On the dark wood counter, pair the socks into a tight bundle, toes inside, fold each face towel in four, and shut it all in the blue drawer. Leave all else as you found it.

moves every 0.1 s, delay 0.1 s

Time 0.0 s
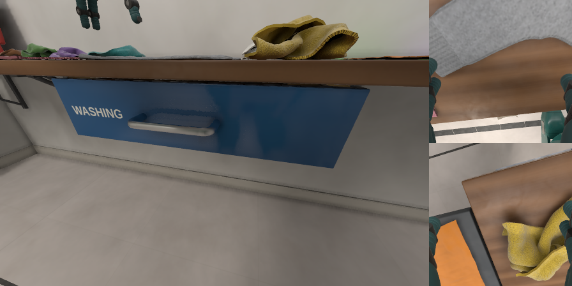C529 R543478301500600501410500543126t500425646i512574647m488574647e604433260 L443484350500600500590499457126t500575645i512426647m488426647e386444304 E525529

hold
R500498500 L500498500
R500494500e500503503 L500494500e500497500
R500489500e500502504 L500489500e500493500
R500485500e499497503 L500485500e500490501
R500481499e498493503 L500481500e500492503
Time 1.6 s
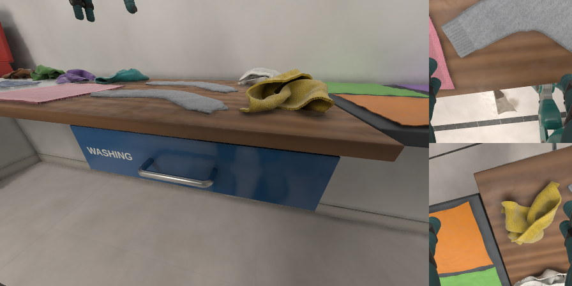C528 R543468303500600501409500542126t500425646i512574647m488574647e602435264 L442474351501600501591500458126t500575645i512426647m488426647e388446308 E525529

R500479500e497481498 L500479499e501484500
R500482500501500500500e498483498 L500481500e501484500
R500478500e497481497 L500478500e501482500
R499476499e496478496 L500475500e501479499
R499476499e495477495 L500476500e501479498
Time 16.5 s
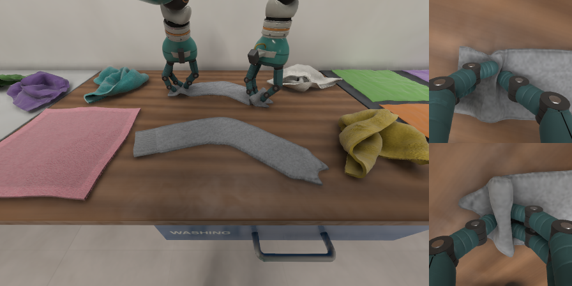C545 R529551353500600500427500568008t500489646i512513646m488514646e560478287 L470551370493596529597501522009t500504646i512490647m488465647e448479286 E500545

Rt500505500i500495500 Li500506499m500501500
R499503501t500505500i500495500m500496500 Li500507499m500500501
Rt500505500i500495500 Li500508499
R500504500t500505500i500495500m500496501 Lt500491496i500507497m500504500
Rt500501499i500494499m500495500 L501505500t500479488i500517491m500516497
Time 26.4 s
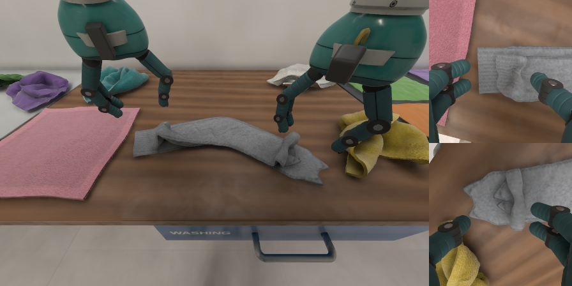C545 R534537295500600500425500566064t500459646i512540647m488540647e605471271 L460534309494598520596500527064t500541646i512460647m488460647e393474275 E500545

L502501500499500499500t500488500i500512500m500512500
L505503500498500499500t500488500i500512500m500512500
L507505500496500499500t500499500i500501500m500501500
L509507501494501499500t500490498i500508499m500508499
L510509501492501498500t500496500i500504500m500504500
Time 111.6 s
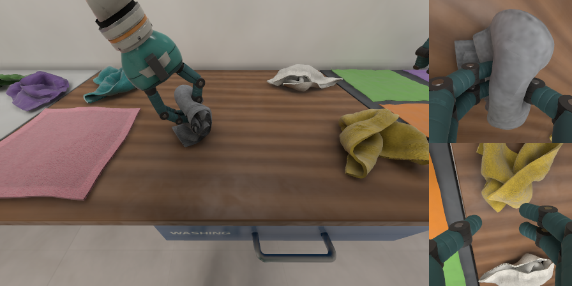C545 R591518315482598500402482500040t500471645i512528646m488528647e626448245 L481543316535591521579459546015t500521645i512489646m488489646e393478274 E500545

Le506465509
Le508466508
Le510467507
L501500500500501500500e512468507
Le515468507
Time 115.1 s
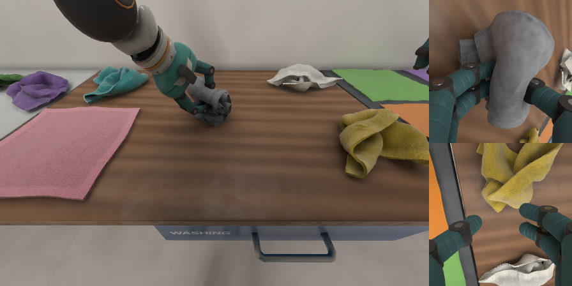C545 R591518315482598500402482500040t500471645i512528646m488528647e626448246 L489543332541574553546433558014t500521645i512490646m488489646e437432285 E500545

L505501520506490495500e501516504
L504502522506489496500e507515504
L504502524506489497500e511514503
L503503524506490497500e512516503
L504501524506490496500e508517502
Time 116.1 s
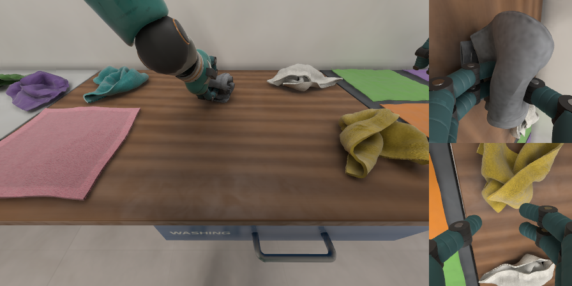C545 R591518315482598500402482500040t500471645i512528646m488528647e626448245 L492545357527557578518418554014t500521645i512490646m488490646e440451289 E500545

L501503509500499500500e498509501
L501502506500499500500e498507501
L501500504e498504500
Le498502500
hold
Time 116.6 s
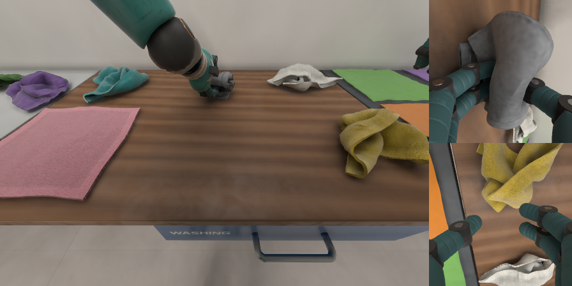C545 R598520317482598500402482499040t500471645i512528646m488528647e633450248 L499549363526557578518418555014t500520645i512490646m488490646e446457291 E500545

hold
hold
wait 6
L500499500
L499498499t500494498i500502499m500502499e495500500
L499497499t500502500i500491500m500491500e493501500
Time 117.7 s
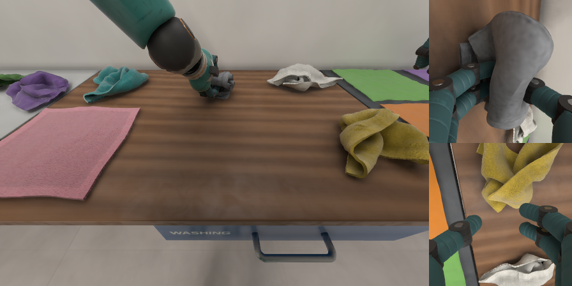C545 R598521317482598500402482499040t500471645i512528646m488528647e633450248 L499548363526557578518418555014t500520645i512490646m488489646e445457291 E500545

L499497499499500500500t500509501i500482501m500483501e493501500
L500497499t500511501i500482500m500482500e496499500
L499497499t500510501i500486500m500485500e499497500
L500497499500500501500t500505500i500494500m500493500e500496500
L499496500t500501500m500498500
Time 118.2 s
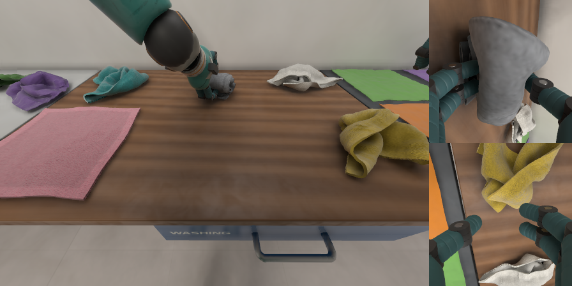C545 R591518315482598500402482500040t500471645i512528646m488528647e626448246 L492544360525558577518419555043t500531646i512471646m488470646e436454289 E500545

L499498499
L499497499499500500500m500501500
hold
hold
hold
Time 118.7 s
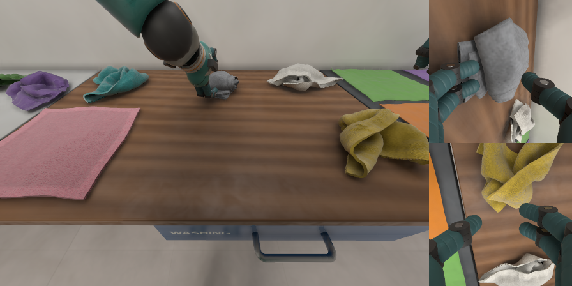C545 R591518315482598500402482500040t500471645i512528646m488528647e626448246 L492543360525559577518419556044t500531645i512470646m488470646e436452289 E500545

hold
hold
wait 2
L500500497
L499499493499500500500
L497498489498499501500
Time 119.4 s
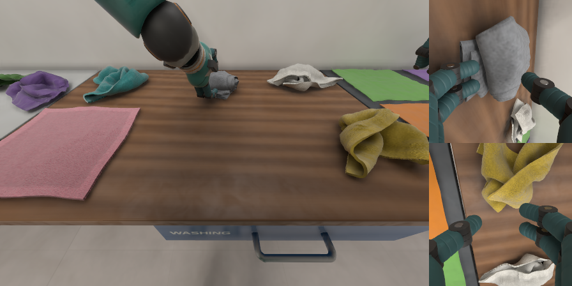C545 R598521317482598500402482499040t500471645i512528646m488528647e633450248 L498546360525560576518420557044t500531645i512470646m488470646e442454291 E500545

L495497486497499501500
L494496482497500501500
L493494479496500502500
L493491479492500503500e494478496
L493489480489500503500e494475495
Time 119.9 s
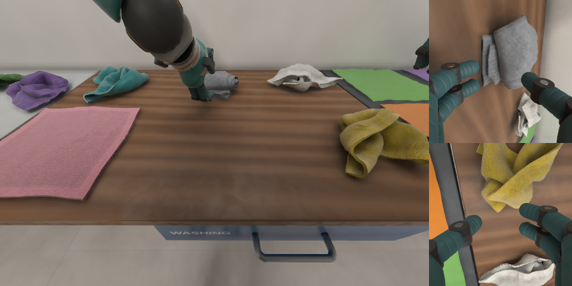C545 R598520317482598500402482499040t500471645i512528646m488528647e633451248 L495543351523565573520424562044t500531645i512470646m488470646e440448290 E500545

L494487481487500504500e497472494
L494487482486500505500e500471493
L493485486486500504500e503470491
L491486488486499504500e506471490
L489486490487499504500e507473490
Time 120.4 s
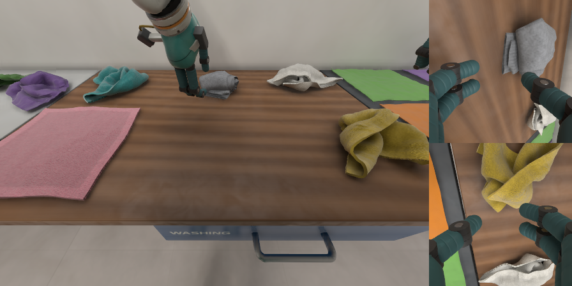C545 R591518315482598500402482500040t500471645i512528646m488528647e626448245 L485534340517582554524443578044t500531645i512470647m488470646e432431285 E500545

L488487490487498505500e502479492
L486486492486498505500e490489495
L485487493486498504500e479499498
L484488495487499503500
L485491495488499503500
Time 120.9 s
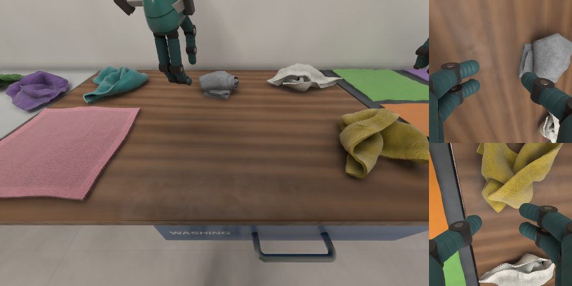C545 R598520317482598500402482499040t500471645i512528646m488528647e632450248 L484529336509594533525466591044t500531645i512470647m488470646e435425283 E500545

L488491497491499503500
L490493498493499503500
L492495499494500502500
L494497500496500501500
L497499500
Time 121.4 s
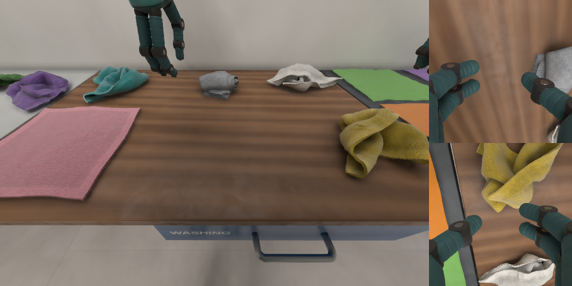C545 R598520317482598500402482499040t500471645i512528646m488528647e633450248 L478526334505598518525482595044t500531645i512470647m488470646e428427283 E500545

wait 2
B500501500
B500503500
B499507500
B499511500
B499515500
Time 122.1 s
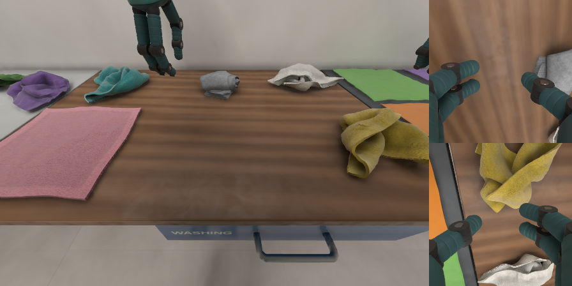C545 R597521317482598500402482499040t500471645i512528646m488528647e630450247 L477525334505598517525482595044t500531645i512470647m488470646e426427282 E500545

B498519500
B498522500
B498524499
B497527499
B497530500
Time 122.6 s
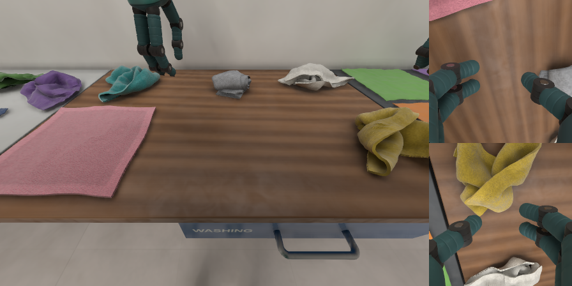C545 R594521316482598500402482499040t500471645i512528646m488528647e629451247 L474526333505598517525482595044t500531645i512470647m488470646e424428281 E500545

B497532500
B497534500
B497536499
B497537499
B497538500
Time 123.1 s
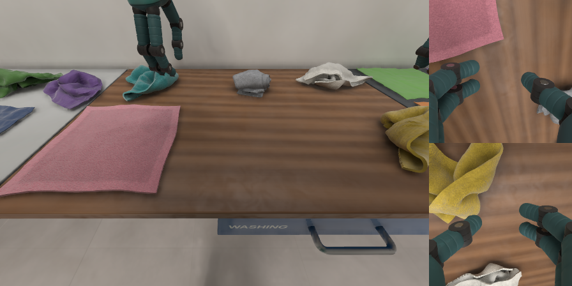C544 R595520318482598500402482500040t500471645i512528646m488528647e629450248 L475525336505598517526482595044t500531645i512470646m488470646e425427284 E500545

B496538500
B496538500
B496538499
B497538499
B497537500
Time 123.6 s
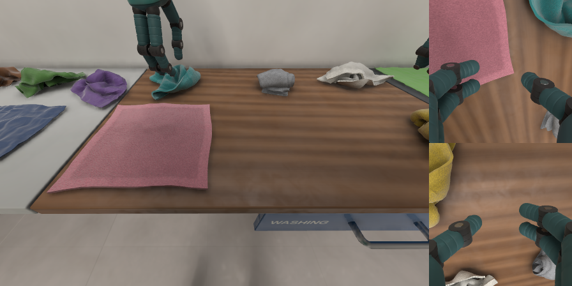C545 R595519315482598500402482500040t500471645i512528646m488528647e630449245 L475524333505598517526482595044t500531645i512470647m488470646e425426282 E500545

B497535500
B497533500
B497532499
B497529500
B497526500
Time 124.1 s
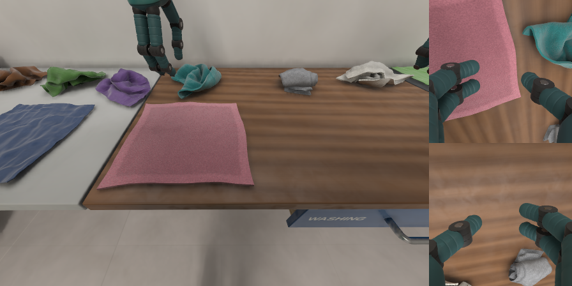C545 R595523318482598500402482501040t500471645i512528646m488528647e628453248 L475528336505598517526482595044t500531645i512470647m488470646e424429286 E500545

B498523500
B498521499
B499517500
B499513500
B499510500
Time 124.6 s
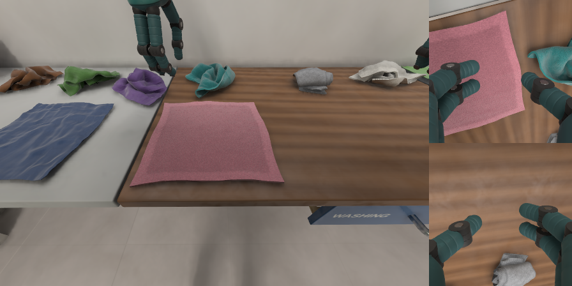C545 R595523317482598500402482500040t500471645i512528646m488528647e630453247 L476528334505598517526482595044t500531645i512470647m488470646e425430283 E500545

B499506500
hold
hold
hold
R497500501500498500500t500501500i500499500m500499500 Lt500495500i500505500m500505500
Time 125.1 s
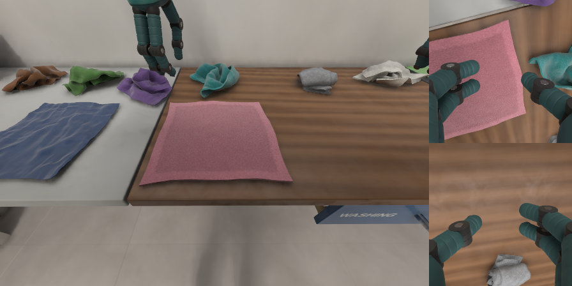C544 R595521318482598500402482500040t500471645i512528646m488528647e629451248 L475526335505598517525482595044t500531645i512470646m488470646e425427284 E500545

R492500502500496499500t500506499i500495499m500494499 L499500500499499500500
R487500504501493499500t500503500i500497500m500496500 Lt500495500i500505500m500505500
R483501506501490499500t500505499i500496499m500495499 L500501501499499500500t500499500i500501500m500501500
R479501507501487498500t500513496i500490498m500490497 L500501501499498500500t500496499i500503499m500503499
R476501508501485498500t500502500i500499500m500498500 L499502501498497500500t500498500i500502500m500502500
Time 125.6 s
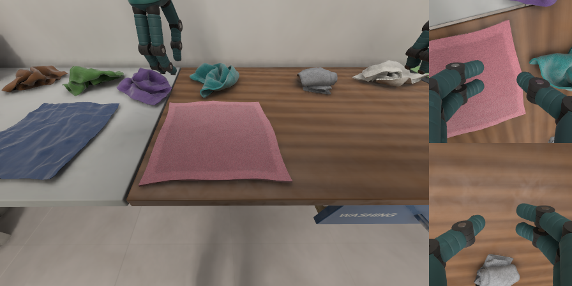C544 R590521320484599499402484490032t500475645i512525646m488524647e628452252 L475526335505599516524483596034t500526645i512475646m488475646e425428284 E500545

R474502509502485498500t500507498i500495499m500494499 L499502502498497501500t500497500
R474503509502485498500t500494503i500503502m500504502 L499503503498498501500t500493498i500505499m500505499
R475503509501485498500t500495502 L499503503498498500500t500499500i500501500m500501500
R475504510501485499500i500503501 L499504503498497500500t500501500
R475504510502484499500 L499505503
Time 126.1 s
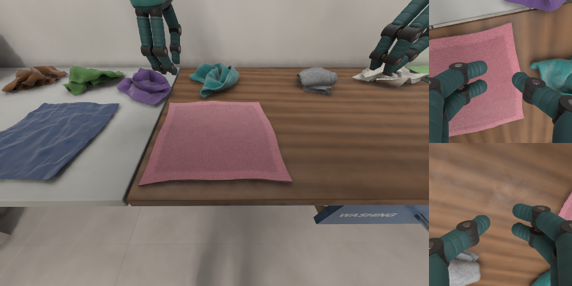C544 R576522324488599498408488462025t500479645i512521646m488521646e621455262 L474527336503599513520487597025t500521644i512479646m488479646e426430285 E500545

R476505510502484498500m500501500e483502518 L500505504499498500500t500502501
R476505510501485498500 L500505504498497500500
R475506510501485498500 L500506504498497501500
R476508510501485498500 L499508504498498501500
R476507511502485498500 L500506505499498500500
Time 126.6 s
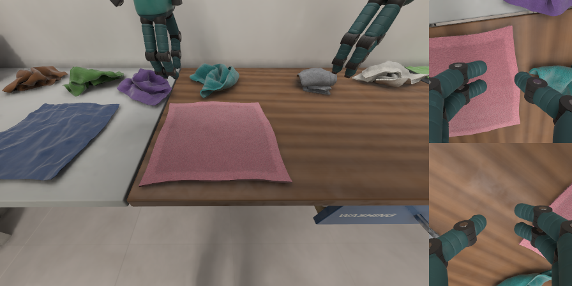C544 R564524329492600497423492437029t500476646i512523646m488523647e613457271 L475530338502600509515490598029t500524646i512478646m488478646e429434286 E500545

R476506511502485498500 L499506505499497500500
R476507511502485498500 L499507505498497500500
R476508511502485498500 L499508505498498500500
R476509511501484498500 L500509505498498501500
R477509511501484498500 L501509505498498501500
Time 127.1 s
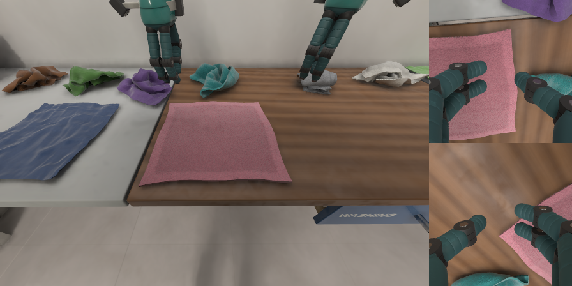C544 R551528335497600498444497417029t500476646i512523646m488523647e601461280 L475533340501600506511494599029t500524646i512478646m488478646e431438288 E500545

R477509511502485499500 L500509506498497500500
R477511512501485499500e476504512 L500510506498497500500
R477513512500485500500 L500510507498497500500e509511504
R477518513499485500500 L499514507496497500500
R479521514498485500500 L500515508496497500500
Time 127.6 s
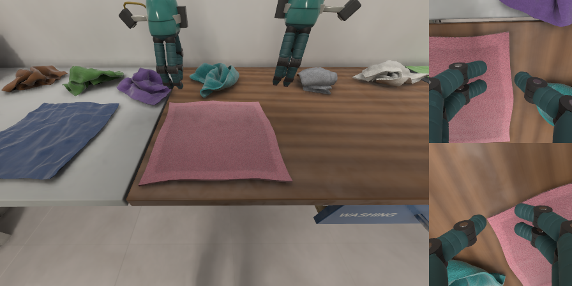C544 R536535343500600498473498404029t500476646i512523646m488523647e582466288 L474540344500600501505499600029t500524646i512478646m488478646e434447291 E500545

R481525512497487501500 L500519507496498501500
R483523511498488501500 L499518508497498501500
R486519509499490500500 L500514507497498500500
R488516507499492500500 L500512506498498500500
R491512505499494500500 L500509504499499500500
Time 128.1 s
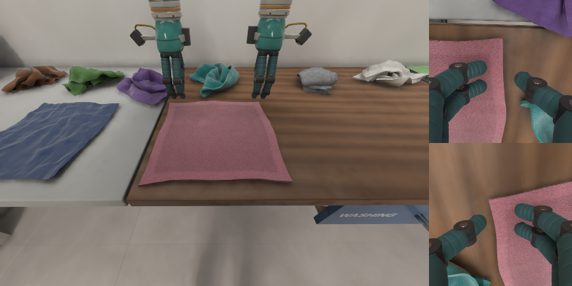C544 R527546348500600494494494400030t500476646i512523646m488523647e568473291 L474548348500600495501505600029t500524646i512478646m488478646e439458292 E500545

R495508504500496500500 L500506502499499500500
R498504502 L500503501
hold
hold
hold
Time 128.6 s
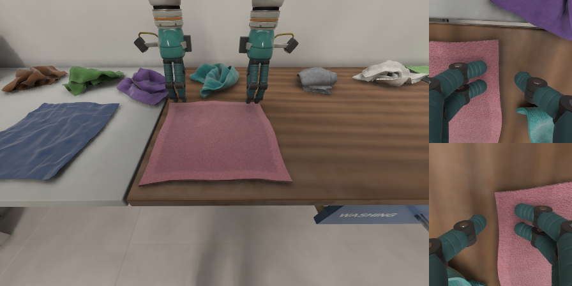C544 R524550350500600493501493400030t500476646i512523646m488523647e561476291 L474551349500600493500507600029t500524646i512478646m488478646e442463292 E500545

R499502499 L499502498
R498503498 L499503496
R497504497500500501500 L499504496
R497503497 L499504496
R498504497 L499504495501500500500
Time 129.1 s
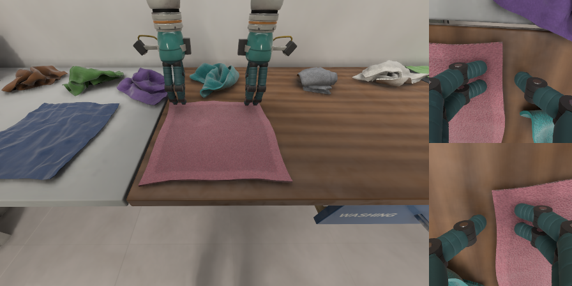C544 R523551349500600493500493400030t500476646i512523646m488523647e562477291 L473552347500600493500507600029t500524646i512478646m488478646e440462292 E500545

R498504497 L499504495
R498504497 L498503495
R498503497 L498503496e499496500
L499502498
R499500500501500500500 L501501499
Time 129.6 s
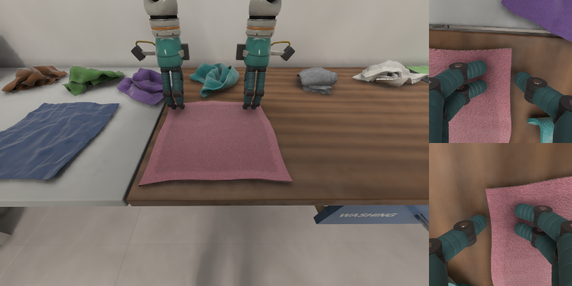C544 R522553347500600493500493400029t500476646i512523646m488523647e563477291 L472554345500600494499506600029t500524646i512478646m488478646e438460292 E500545

hold
R500500500
hold
R500501500 L500501500
R500503500 L500502500
R500503499 L500503500
R500504499 L500503500
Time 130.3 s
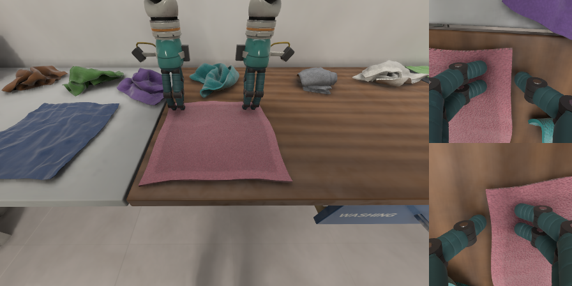C544 R522554347499600494500494400029t500476646i512523646m488523647e563478290 L473555345500600494499506600029t500524646i512478646m488478646e438461292 E500545

L500503500i500499501
Lm500499501
hold
Lt500501500
Li500498501
Ri500500501
Rm500501500 L500503500m500498501
hold
R500503499t500504500i500496500m500496500 Lt500496500i500503500m500503500
R500502498t500505500i500494500m500495500 L500503499i500504500m500505500
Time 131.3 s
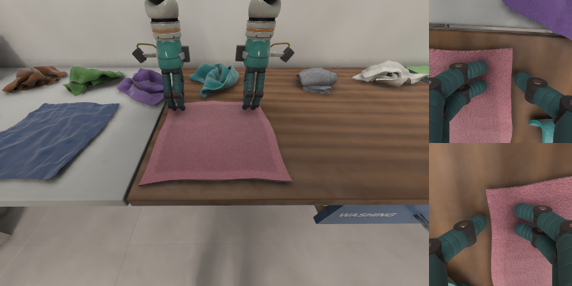C544 R524553347500600495500495400029t500476645i512522647m488523647e565477290 L474554345500600494499506600028t500524645i512478646m488478647e440460292 E500545

R500502497 L500502497t500495500
R500502497t500505500i500494500m500495500 L500502497t500495500i500504500m500505500
R500502498t500505500i500494500m500495500 L500501498t500495500i500504500m500505500
R501502498t500505500i500495500m500495500 L500501498t500495500m500504500
R501502497t500505500i500495500m500495500 L500502497t500495500i500503501m500504500
